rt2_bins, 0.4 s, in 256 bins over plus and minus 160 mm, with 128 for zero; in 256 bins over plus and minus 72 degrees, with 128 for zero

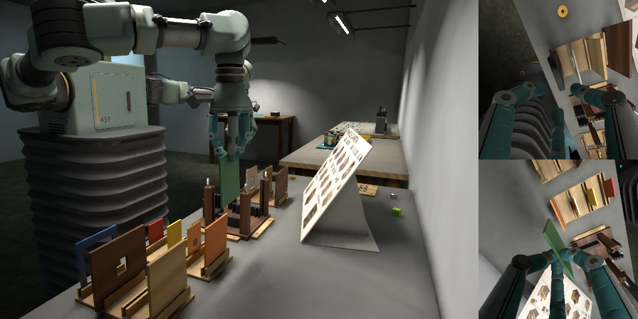R 559 -112 256, 1 0 -100, -57 82 0, 0, tips 0 -7 146, 9 5 147, -6 1 145. L 373 311 213, 0 0 -100, 98 20 0, 41, tips 0 29 147, 25 -14 146, -25 -14 146. Base. Camera 856 -673 387, -43 88 -22, 90 44 1

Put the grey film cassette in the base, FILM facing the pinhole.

0 128 128 128 128 128 128 220 128 128 128 128 128 128 128 128 128 127 128 114 128 128 150 181 128 128 128 128 128 128 128 128 128 128 128 128
